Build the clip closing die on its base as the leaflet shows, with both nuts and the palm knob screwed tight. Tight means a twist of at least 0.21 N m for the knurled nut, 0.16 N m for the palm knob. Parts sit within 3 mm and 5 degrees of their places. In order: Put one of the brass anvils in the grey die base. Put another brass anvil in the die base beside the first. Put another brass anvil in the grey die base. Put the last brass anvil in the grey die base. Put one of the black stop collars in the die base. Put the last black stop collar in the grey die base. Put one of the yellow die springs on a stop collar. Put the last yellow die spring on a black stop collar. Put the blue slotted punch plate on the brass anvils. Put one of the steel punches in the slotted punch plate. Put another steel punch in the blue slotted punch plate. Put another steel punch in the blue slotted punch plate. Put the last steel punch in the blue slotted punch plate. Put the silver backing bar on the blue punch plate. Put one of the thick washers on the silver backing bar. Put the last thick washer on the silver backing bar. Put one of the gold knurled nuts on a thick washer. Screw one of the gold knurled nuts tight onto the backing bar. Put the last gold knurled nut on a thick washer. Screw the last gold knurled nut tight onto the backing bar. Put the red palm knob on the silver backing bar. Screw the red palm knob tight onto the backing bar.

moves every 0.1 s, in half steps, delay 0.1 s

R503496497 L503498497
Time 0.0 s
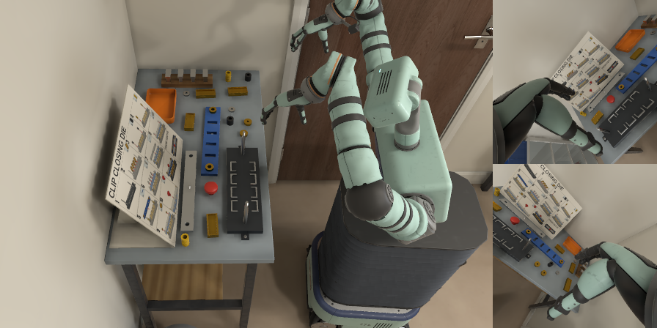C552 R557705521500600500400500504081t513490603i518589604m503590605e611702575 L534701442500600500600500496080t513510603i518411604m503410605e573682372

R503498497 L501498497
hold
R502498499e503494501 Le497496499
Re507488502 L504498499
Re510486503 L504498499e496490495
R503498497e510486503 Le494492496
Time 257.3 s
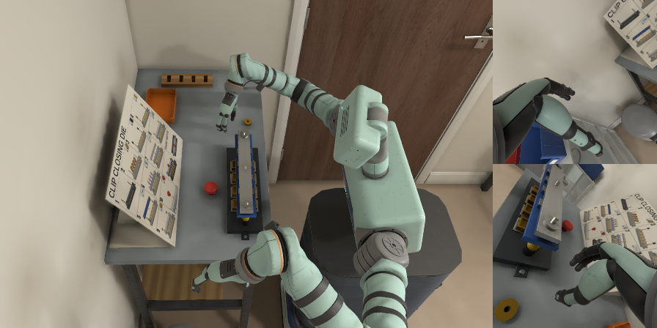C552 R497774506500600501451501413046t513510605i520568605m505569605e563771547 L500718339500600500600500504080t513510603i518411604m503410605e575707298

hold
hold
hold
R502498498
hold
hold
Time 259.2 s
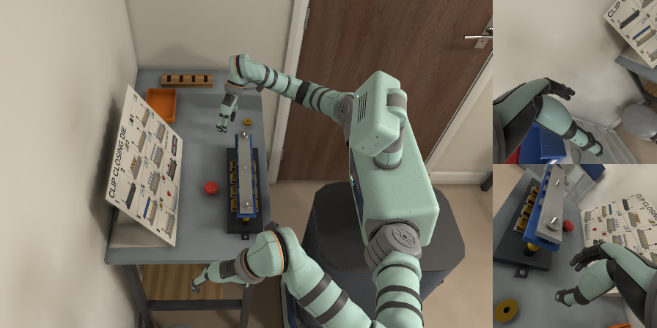C552 R497774505500600501452501413046t513510605i520568605m505569605e567768541 L499718339500600500600500504080t513510603i518411604m503410605e580696298

R502500500e511486475 Le508462500
Re511484473 Le508462500
Re511484473 Le506462501
Re511482473 Le506462501
Re511480473 Le504464501
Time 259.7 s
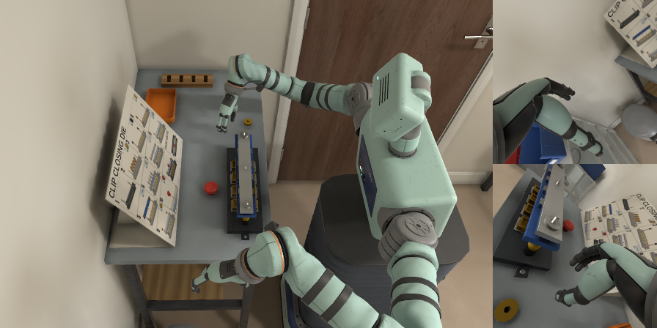C552 R497775505500600501452501412046t513510605i520568605m505569605e570763534 L499718339500600500600500504080t513510603i518411604m503410605e583685298

Re511478473 Le502464502
Re509478474 Le502462502
Re510478476 Le500464502
Re510476476 Le500468502
R502496500e508474476 Le498468502
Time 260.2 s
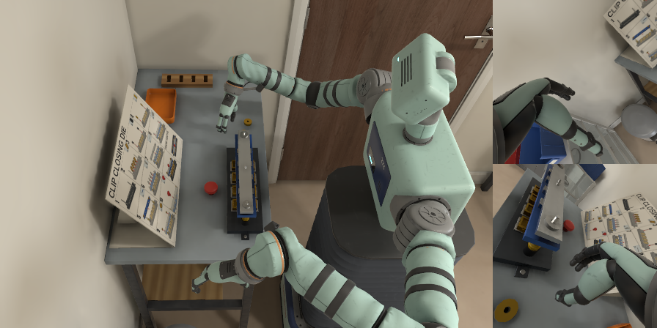C552 R497775505500600501452501412046t513510605i520568605m505569605e574757528 L499718339500600500600500504080t513510603i518411604m503410605e584675298

Re508474476 L502496500e498468502
Re508472478 Le498468502
Re506470478 Le496468503
Re506470478 Le496468503
Re506470478 Le496470503
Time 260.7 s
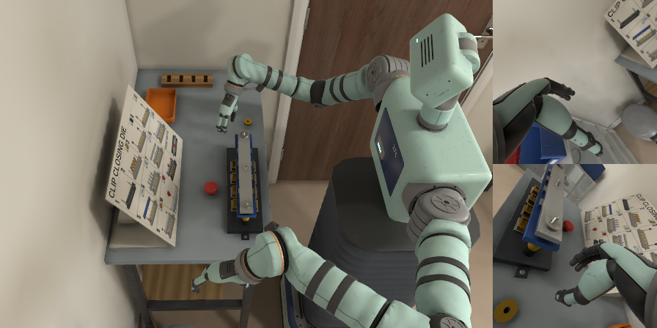C552 R497775505500600501452501412046t513510605i520568605m505569605e576749522 L499718339500600500600500504080t513510603i518411604m503410605e584666298

Re504468481 Le494472501
Re504466481 L502496502e494472501
R502494500e503466483 Le494472503
Re501472485 Le494476503
Re500478490 Le496484501
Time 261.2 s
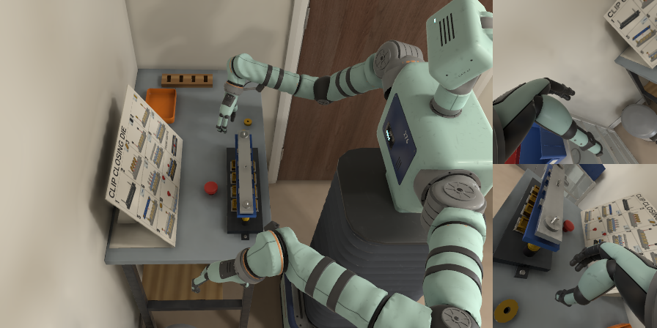C552 R497774505500600501452501412046t513510605i520568605m505569605e577740517 L500718339500600500600500504080t513510603i518411604m503410605e583658299

Re500482492 L502496500e496488501
Re499484494 Le498488500
hold
Re499490496 L504494501e498494500
Le498494500
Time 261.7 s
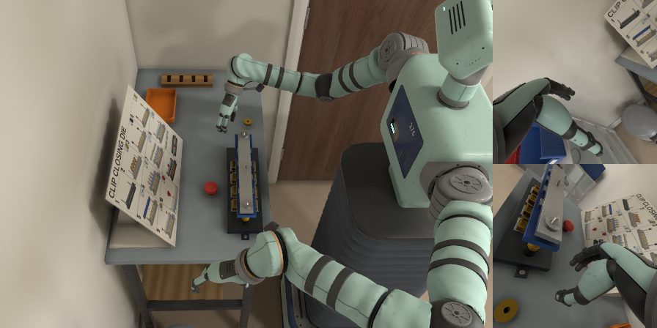C552 R497775505500600501452501412046t513510605i520568605m505569605e577737516 L500718339500600500600500504080t513510603i518411604m503410605e583656299

hold
L502498500
hold
hold
hold
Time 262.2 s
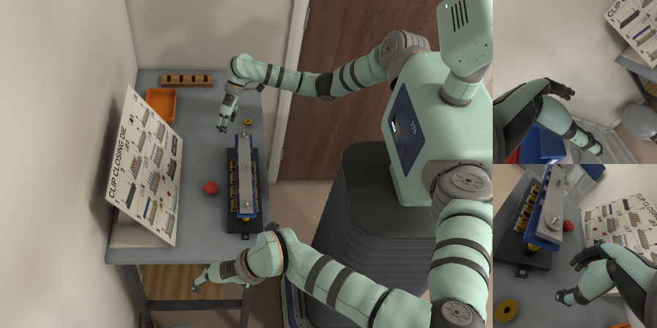C552 R497775505500600501452501413046t513510605i520568605m505569605e577736516 L499718339500600500600500504080t513510603i518411604m503410605e582655299

R513502512500494500500
R523510526498488500500
R537520533498482500500
R548528536500478500500
R549534531500478500500
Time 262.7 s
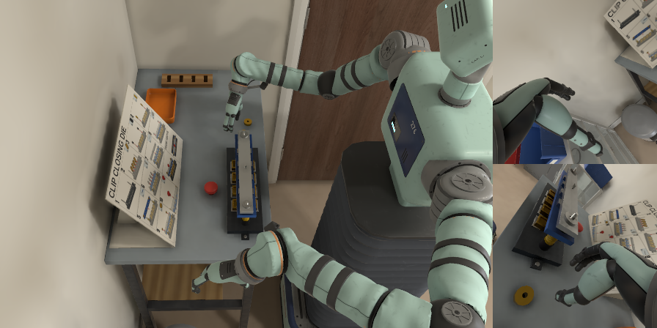C552 R505779511500600500463500407046t513510605i520568605m505569605e581736519 L500718339500600500600500504080t513510603i518411604m503410605e582655299

R545536524500478500500
R534532516500482500500
R518524507500486500500
R509512502500492500500
hold
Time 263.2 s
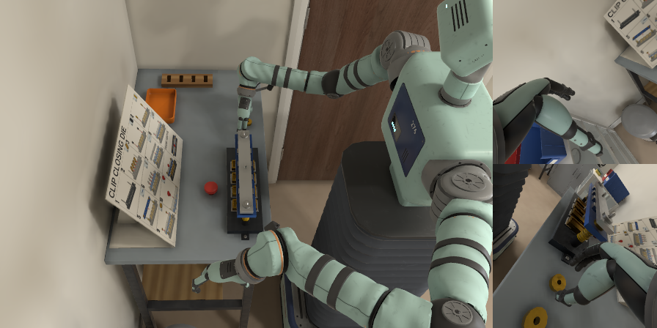C552 R512788515500600500477500403046t513510605i520568605m505569605e584737520 L499718339500600500600500504080t513510603i518411604m503410605e582655299

R502498500
hold
R502498500
R500512500
R500528498500498500500
R502532498
